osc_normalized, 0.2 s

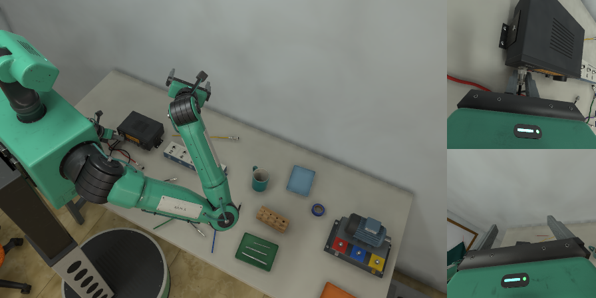R 494 -180 1518, 71 64 -31, 54 -77 -34, 110. L 418 301 846, 61 -22 -76, 23 -87 43, 17. Base. Camera -119 -868 2388, 45 39 -81, 68 -74 2

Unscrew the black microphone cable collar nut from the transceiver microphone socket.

[0.002, 0.003, 0.000, 0.000, 0.000, 0.000, -1.00, 0.005, 0.001, 0.001, -0.432, -0.122, 0.002, 0.82, 0.000, 0.000, 0.000]
